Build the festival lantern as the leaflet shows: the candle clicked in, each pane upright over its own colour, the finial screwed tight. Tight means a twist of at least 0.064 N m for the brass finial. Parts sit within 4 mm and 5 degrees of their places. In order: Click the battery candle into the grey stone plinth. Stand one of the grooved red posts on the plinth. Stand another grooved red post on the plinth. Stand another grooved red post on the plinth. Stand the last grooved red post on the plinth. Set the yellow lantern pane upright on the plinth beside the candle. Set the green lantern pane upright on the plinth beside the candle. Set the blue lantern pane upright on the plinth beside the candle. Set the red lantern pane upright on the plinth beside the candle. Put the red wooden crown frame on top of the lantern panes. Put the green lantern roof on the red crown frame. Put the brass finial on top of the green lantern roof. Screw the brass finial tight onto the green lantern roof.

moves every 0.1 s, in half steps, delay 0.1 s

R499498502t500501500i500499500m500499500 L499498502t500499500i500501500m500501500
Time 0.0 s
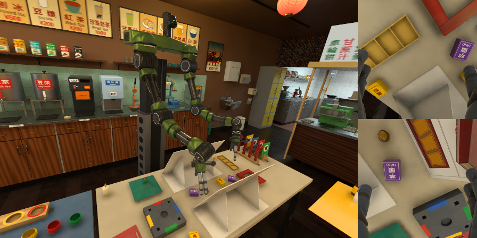C518 R539642419509600496514495401126t500425646i512574647m488574647e480567467 L616642501503600496478496403126t500575645i512426647m488426647e547577569

R492504500499504498500t500509500i500491500m500491500 L501492510499498498500t500491500i500509500m500509500
R480512495496510495500t500512500i500488500m500488500 L505482526501496496500t500488500i500512500m500512500
R460524491493520492500t500511500i500489500m500489500 L513466550502492491500t500489500i500511500m500511500
R438534487492528486500t500510499i500490499m500490499 L520450575500488487500t500489500i500511500m500511500
R418538484491536482500t500511500i500489500m500489500 L524438597502484485500t500489500i500511500m500511500
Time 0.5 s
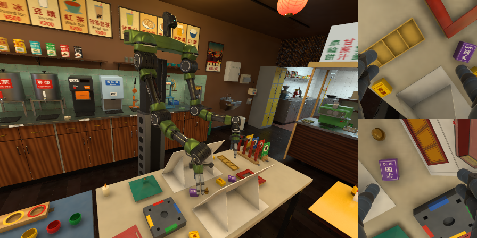C518 R536645418511599493507493401106t500438646i512561647m488561647e478569469 L617639506506600496480497402107t500563646i512439647m488439647e545578571

R402536485490540480500t500511500i500489500m500489500 L527428607501482483500t500489500i500511500m500511500
R390530487490544480500t500512500i500488500m500488500 L526426611503480482500t500489500i500511500m500511500
R380522487490544480500t500511500i500489500m500489500 L529424612505480480500t500489500i500511500m500511500
R374514489490546480500t500511500i500489500m500489500 L529424612505480480500t500489500i500511500m500511500
R369508493490544480500t500501500i500499500m500499500 L527424613505480480500t500489500i500511500m500511500
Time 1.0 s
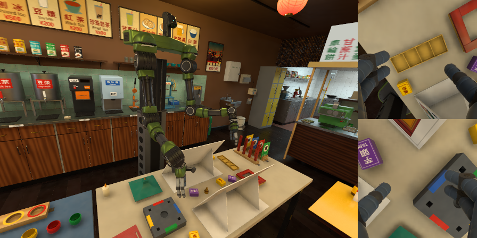C518 R515651414521596482476487404072t500455646i512544647m488544647e460578480 L623624528519598499493500400073t500546646i512456647m488456647e536581580

R363502496491546482500t500510499i500492499m500492499 L527424613505480482500t500499500i500501500m500501500
R360498499491544482500t500504500i500496500m500496500 L525424614505480482500t500490498i500508499m500508499
R359494502491546482500t500505500i500495500m500495500 L525424612505480482500t500496500i500504500m500504500
R359492504491544482500t500510498i500491499m500491499 L525422612506480479500t500495500i500505500m500505500
R360490506489546484500t500501500i500499500m500499500 L525422612506480479500t500491499i500507499m500507499
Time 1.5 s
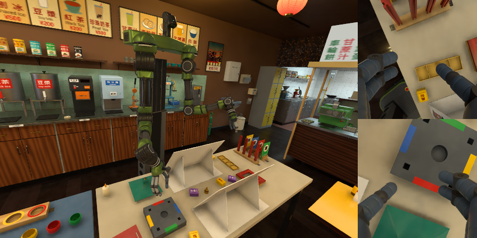C518 R486652413527591469445488417057t500463646i512536647m488536647e448582498 L629608551532595505508502400052t500535645i512465647m488465647e531582585

R362488507489546484500 L523422612507480481500t500480495i500515497m500515497
R364486511488546487500 L522422610507480481500t500501500i500499500m500499500
R367484514488546487500 L522422610507478481500i500495501m500495501
R372484517486546487500t500499500 L520420611506478479500
R375484520486546487500 L518420611507478481500t500505501
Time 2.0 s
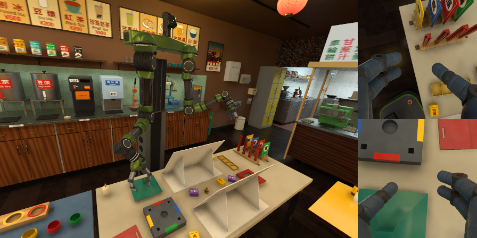C518 R458649414524585453420490440055t500464646i512536647m488536647e447582511 L634592574543589514522504403045t500531645i512469646m488469646e530582587

R380484525485546490500 L516420612507480481500i500499500m500499500
R387486527485546492500 L516420612509480481500
R393488532483546492500 L514420611509480481500
R399488534483546492500 L513418609509478481500
R404492536482546495500 L509416610509478481500
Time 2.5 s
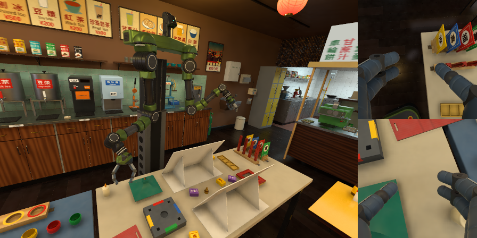C518 R434645419513577438405492470055t500463645i512536647m488536647e453581519 L638576597552581525537505407050t500534646i512467647m488467647e534582589

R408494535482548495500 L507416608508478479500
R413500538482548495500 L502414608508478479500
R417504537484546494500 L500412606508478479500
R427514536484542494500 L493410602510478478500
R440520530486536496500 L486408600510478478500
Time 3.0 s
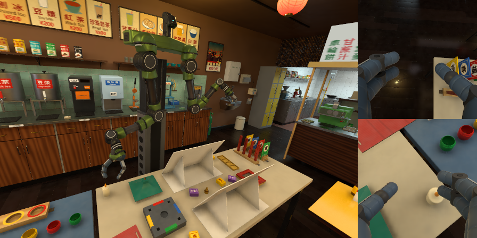C518 R415645426494569428400495504055t500463645i512536647m488536647e462580521 L640558620559572538551503414050t500534646i512467647m488467647e541580594

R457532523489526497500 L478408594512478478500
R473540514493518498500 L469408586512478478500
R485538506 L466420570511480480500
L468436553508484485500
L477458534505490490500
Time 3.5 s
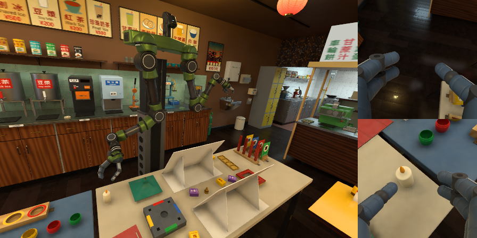C518 R408651429484564425402499519055t500463645i512536647m488536647e465580519 L635540638562559552564501423050t500534646i512467647m488467647e546578600

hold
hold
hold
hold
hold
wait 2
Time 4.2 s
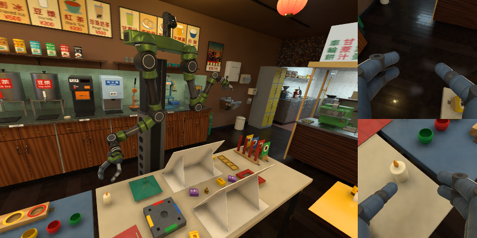C518 R408652429484564425402498519055t500463645i512536647m488536647e464580518 L633536641562556555566500425050t500534646i512467647m488467647e547578602

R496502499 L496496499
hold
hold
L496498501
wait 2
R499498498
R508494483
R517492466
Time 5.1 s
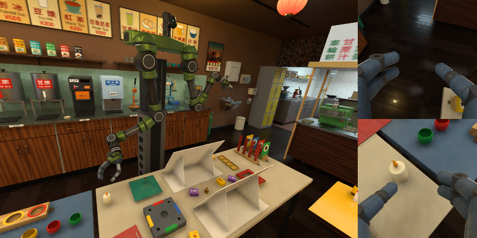C518 R408652429484564425402498519055t500463645i512536647m488536647e464580518 L632535641562556555566500425050t500534646i512467647m488467647e547577602

R532496438
R539502422
R540510424
R532514438
R520512463
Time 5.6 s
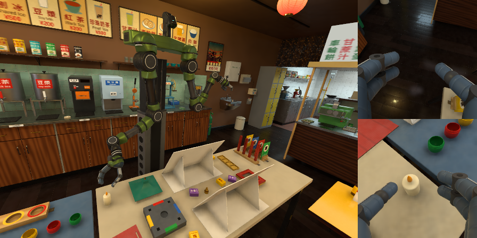C518 R414652418484564425402498520055t500463645i512536647m488536647e459581520 L633535641562556555566500425050t500534646i512467647m488467647e547578602

hold
hold
hold
R498500501
hold
R496510499
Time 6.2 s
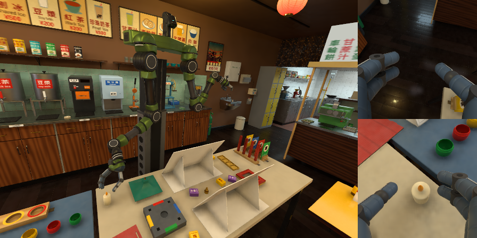C518 R417653413484564425402498520055t500463645i512536647m488536647e457581519 L633535641562556555566500425050t500534646i512467647m488467647e547577602

R494526500500502500500
R493544496
R493558492
R495564489t500505500i500495500m500495500
R495560491
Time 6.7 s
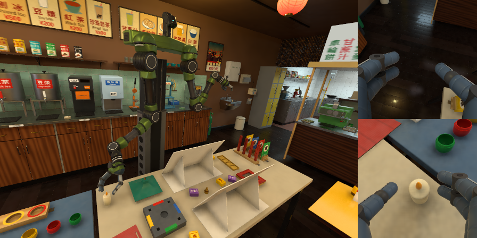C518 R416659412483564425402498520055t500463645i512536647m488536647e454582517 L633535641562556555566500425050t500534646i512467647m488467647e547578602

R496544495t500505500i500495500m500495500
R498526499t500505500i500495500m500495500
Rt500505500i500495500m500495500
Rt500505500i500495500m500495500
Rt500505500i500495500m500495500
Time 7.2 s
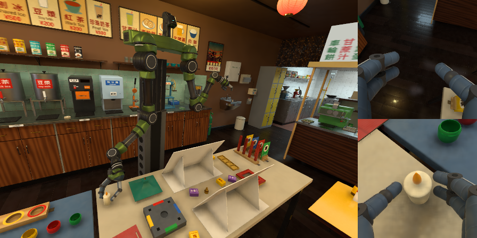C518 R416668411483564425402498520041t500471646i512529647m488529647e451582512 L632535641562556555566500425050t500534646i512467647m488467647e547577602

Rt500505500i500495500m500495500
Rt500505500i500495500m500495500
Rt500501500i500495500m500499500
Rt500506498i500496499m500495499
Rt500519493i500487496m500486496
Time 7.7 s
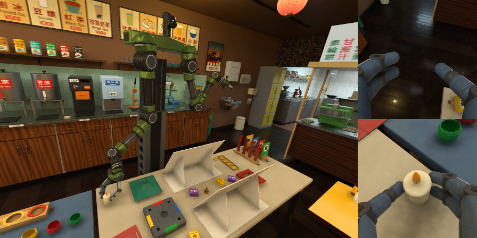C518 R416668411483564425402498520032t500475646i512523647m488524647e451582512 L632535641562556555566500425050t500534646i512467647m488467647e547577602

R500492500t500529486i500479491m500478491
R500476500t500531485i500476490m500475490
R498460501i500475490m500474490
R498450501
R498454501
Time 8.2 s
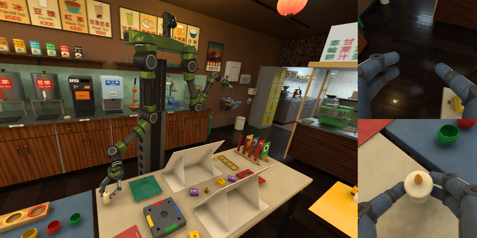C518 R416664411483564425402498520028t500478644i512523646m488523647e452582514 L632535641562556555566500425050t500534646i512467647m488467647e547578602

hold
hold
hold
hold
R503488497500498500500
R513476494500494500500
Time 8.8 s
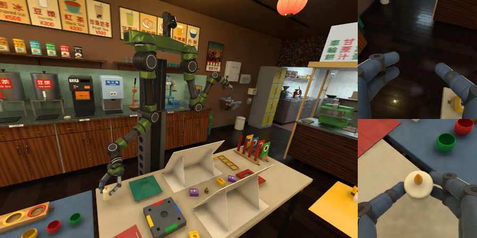C518 R416659411483564425402498520028t500478644i512523646m488523647e454582516 L632535641562556555566500425050t500534646i512467647m488467647e547578602

R533470486500486500500
R558474477500476500500
R585480464500468500500
R604484457500462500500
R618486455502460499500
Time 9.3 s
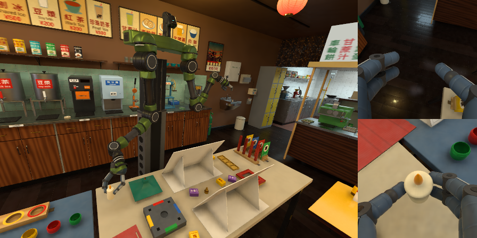C518 R424654408491564424400498509028t500478644i512523646m488523647e453582517 L633535641562556555566500425050t500534646i512467647m488467647e547578602

R624488455502462499500
R628488460500464500500t500528487
R632490465500464500500
R633488471500466500500
R634488475500466500500
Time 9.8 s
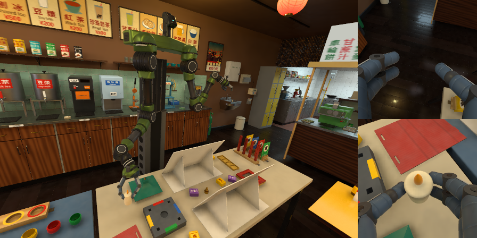C518 R451652399511565425401497483028t500478644i512522646m488523647e448582515 L632535641562556555566500425050t500534646i512467647m488467647e547578602

R634490479500468500500
R632492480498468501500
R627496484500468500500
R617502486500470500500
R595508491500476500500
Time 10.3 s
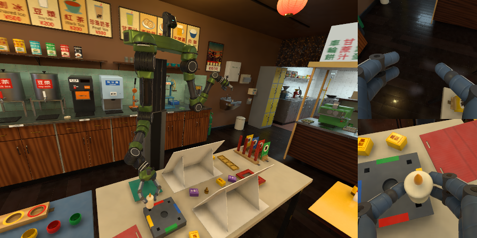C518 R479650394527565429408496461028t500478644i512523646m488523647e446582508 L633535641562556555566500425050t500534646i512467647m488467647e547578602

R569516494500482500500
R539528497
R518536499499494498500
R506530500
R500516500500498500500
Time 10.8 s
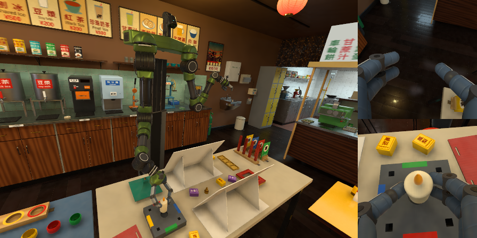C518 R493654393535565433413495451028t500478644i512523646m488523647e447582500 L633535641562556555566500425050t500534646i512467647m488467647e547578602

hold
R498500501
hold
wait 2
R500500500502500499500
R503504497
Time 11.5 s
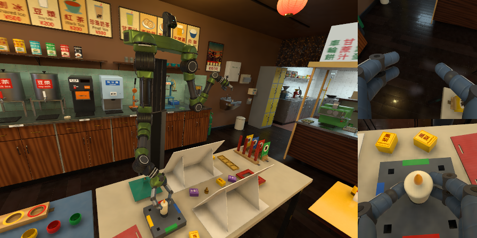C518 R494657393535565433414495450028t500478644i512523646m488523647e447582499 L633535641562556555566500425050t500534646i512467647m488467647e547578602

R503508497
R502514499502500499500
R498518501
R498518501
R498520501
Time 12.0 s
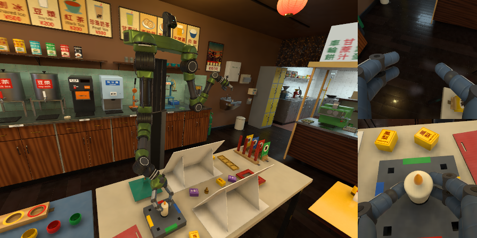C518 R494659393536566434414496450028t500478644i512523646m488523647e447582497 L633535641562556555566500425050t500534646i512467647m488467647e547578602

R498522501
R498526501
R498526501t500528488i500474489m500474489
hold
R497518503
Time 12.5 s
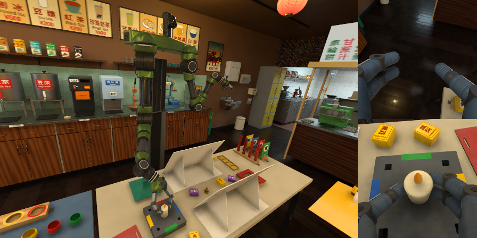C518 R494663393536566433414496450027t500478644i512522646m488523646e448582494 L632535642562556555566500425050t500534646i512467647m488467647e547577602

hold
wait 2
Rt500529486i500476491m500476491
R498512501
R498506501
R498500501
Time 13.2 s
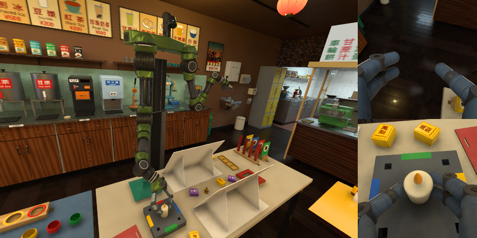C518 R494663393536565433414496450027t500478644i512522646m488523646e448582494 L633536642562556555566500425050t500534646i512467647m488467647e547578602

R498494501
R498490501
hold
hold
hold
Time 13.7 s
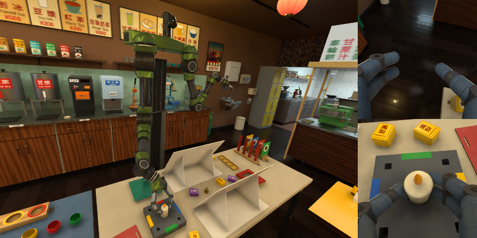C518 R494663393535567434414496450027t500478644i512522646m488523646e448582495 L633535641562556555566500425050t500534646i512467647m488467647e547578602

hold
hold
Rt500523491i500481494m500481494 L507514496t500496500i500504500m500504500
Rt500508497i500493498m500493498 L521530486t500495500i500505500m500505500
Rt500499500i500501500m500501500 L538554472t500495500i500505500m500505500
Rt500498500i500502500m500502500 L548572457499502502500t500499500i500501500m500501500
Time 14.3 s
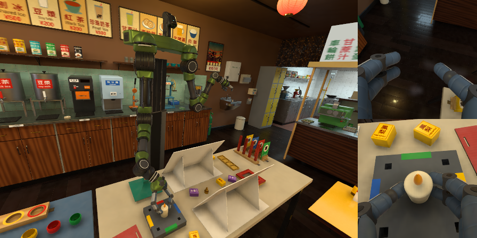C518 R494663393535566434414496450028t500478644i512523647m488524646e448582495 L634537640562556555566500425044t500531646i512469647m488469647e546578601

Rt500498500i500503500m500503500 L550586444t500491498i500506499m500506499
R497498505t500497500i500504500m500504500 L546594430501504502500t500498500i500503500m500503500
R497484505t500492500i500507500m500506500 L539598420502504499500t500492498i500506499m500506499
R497462503i500506500 L531598414t500502501i500500501m500500501
R498428501t500495501 L523596410501504498500
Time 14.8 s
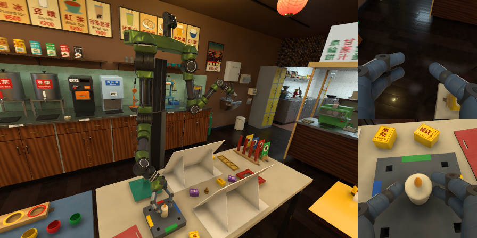C518 R494661393535566434414496450039t500472645i512528647m488529647e448582495 L644554628562557554565501424033t500525645i512475646m488475646e538581593

R499402502 L519596409503504497500t500504501
R499394502i500501500 L517596408503504497500i500499500m500499500
R495402504t500504500i500495500m500496500 L514596406503506497500
R480410497500506500500t500512500i500488500m500488500 L512596407
R463414494498516499500t500512500i500488500m500488500 L510596405501506496500
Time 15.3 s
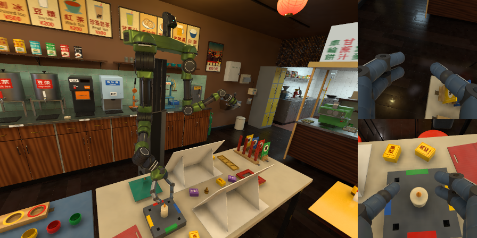C518 R494643393535566434414496450046t500468646i512531647m488531647e446582503 L649575609564555554564502423036t500527646i512474647m488474647e526582588

R442408488498524499500t500503499i500497499m500497499 L506596407501506496500
R427400486498530499500t500513496i500489497m500490497 L506596407503508495500
R414396484498532499500t500504499i500497499m500497499 L504596407
R409396483498534499500t500514495i500489497m500489497 L505598409501508498500
R406398484498534499500t500497502i500501501m500501501 L505600409501508498500
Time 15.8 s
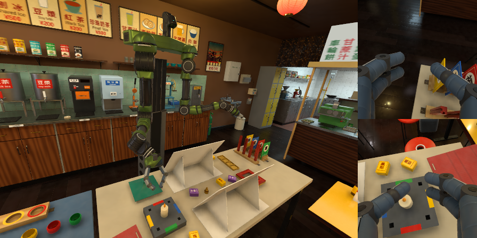C518 R482624390525565429407496464017t500483643i512517645m488518645e446582510 L652595590567553552561502421036t500527646i512474647m488474647e520583588

R405398482496534499500t500504499i500496499m500497499 L504602413501510498500
R404400485496534499500t500494503i500504502m500504502 L503600418501510496500
R402400485496534499500 L502596429501510496500
R402400485498532499500 L501582448
R402400485498532499500m500501501 L499564469
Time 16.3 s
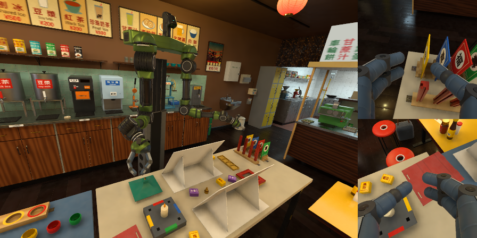C518 R463603386508564423401497487016t500483645i512516646m488517646e446582511 L653616572571550549556502417036t500527646i512474647m488474647e522582587

R402400485498534499500 L498538486500504500500
R400400488496534501500 L498518494
R401400490496534501500
R402400491496534501500
R402400493498534499500 L499500502
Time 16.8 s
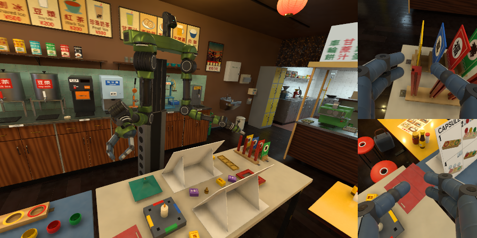C518 R442582383490562422401497511019t500481645i512517646m488518647e446582505 L653624567573550548554502416036t500527646i512474647m488474647e524582586

R403398497496534499500
R404396501496534501500
R407396504496534501500
R410394512496536501500
R414394519494536502500
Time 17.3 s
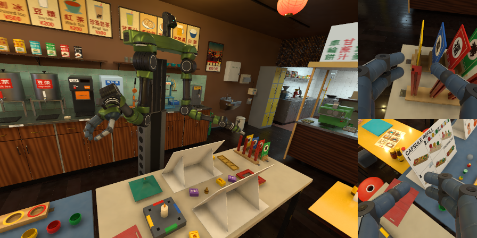C518 R422561382472560425406498534019t500481645i512517646m488518647e442581493 L653624567573550547554502416036t500527646i512474647m488474647e524582586

R421394528492534502500
R429400535492532502500
R446416535494526502500
R461436530494520502500
R479462521496512501500
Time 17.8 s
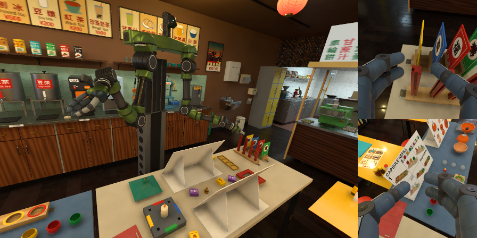C518 R405540387455557431416500555019t500481645i512517646m488518647e435578481 L653624567573550547554502416036t500527646i512474647m488474647e524582586

hold
hold
hold
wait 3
R497498505 L501500504
hold
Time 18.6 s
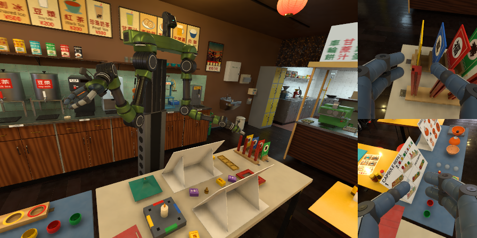C518 R403536389451556433419500559019t500481645i512517646m488518647e434578479 L653624567573550547554502416036t500527646i512474647m488474647e524582586

hold
R499498504
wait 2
L503512503
L506528505498498501500
L510546507
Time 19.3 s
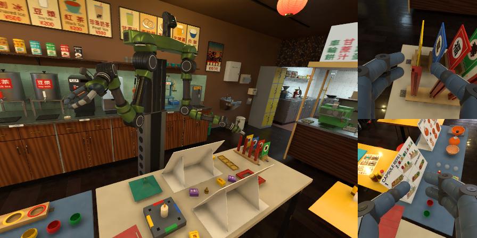C518 R403536389451556433419500559019t500481645i512517646m488518647e434578479 L654625568573550547554502416036t500527646i512474647m488474647e524582586

L511556509t500496500i500505500m500505500
L510556507t500495500
L506546505t500495500i500505500m500505500
L501530504t500495500i500506500m500506500
Lt500495500i500505500m500505500
